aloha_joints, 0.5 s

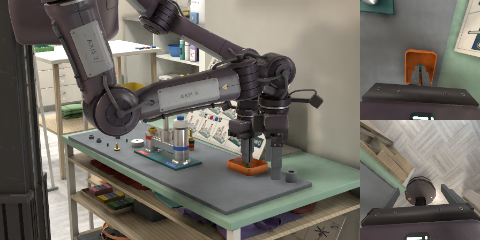R joints 12 -5 -27 87 7 -100 20, 477 -36 178, 0 0 -100, 0 -100 0, 110. L joints 33 49 -56 62 -61 -23 35, 451 398 48, 0 0 -100, 77 63 0, 5. Torso joints 931. Base. Camera 335 -1282 608, -5 97 -25, 100 4 -2
[0.580, 0.856, -0.970, 1.080, -1.066, -0.394, 0.612, 0.04, 0.213, -0.081, -0.463, 1.523, 0.129, -1.749, 0.341, 1.00, 0.931, 0.000, 0.000, 0.000]

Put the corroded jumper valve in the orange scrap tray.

[0.580, 0.846, -0.974, 1.061, -1.058, -0.391, 0.601, 0.17, 0.213, -0.081, -0.463, 1.523, 0.129, -1.749, 0.341, 1.00, 0.931, 0.000, 0.000, 0.000]
